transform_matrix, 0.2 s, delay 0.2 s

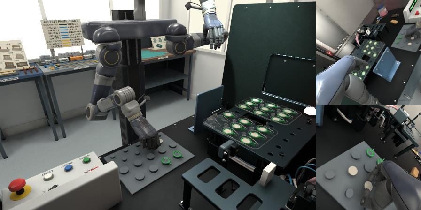R 405 -212 812, 0 0 -100, 97 22 0, 11, tips 17 27 107, 18 63 108, 7 43 74, -10 41 66, -21 39 60. L 310 211 1175, 0 0 -100, -89 47 0, 96, tips 15 12 123, 21 -106 124, 4 -106 125, -13 -107 122, -28 -104 102. Base. Camera 937 -563 1323, -72 54 -44, 60 80 0
right matrix: -0.223 0.975 0.004 0.405 0.975 0.223 0.004 -0.212 0.003 0.004 -1.000 0.812; gripper: 0.011; thumb: 0.017 0.027 0.107; index: 0.018 0.063 0.108; middle: 0.007 0.043 0.074; ring: -0.010 0.041 0.066; little: -0.021 0.039 0.060
left matrix: -0.465 -0.885 -0.001 0.310 -0.885 0.465 0.004 0.211 -0.003 0.002 -1.000 1.175; gripper: 0.096; thumb: 0.015 0.012 0.123; index: 0.021 -0.106 0.124; middle: 0.004 -0.106 0.125; ring: -0.013 -0.107 0.122; little: -0.028 -0.104 0.102
base: 0.000 0.000 0.000

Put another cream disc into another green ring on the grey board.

right matrix: -0.235 0.972 0.002 0.406 0.972 0.235 0.003 -0.212 0.003 0.003 -1.000 0.819; gripper: 0.000; thumb: 0.017 0.030 0.105; index: 0.018 0.060 0.106; middle: 0.007 0.043 0.071; ring: -0.010 0.041 0.063; little: -0.021 0.039 0.057
left matrix: -0.465 -0.885 -0.001 0.310 -0.885 0.465 0.004 0.212 -0.003 0.002 -1.000 1.175
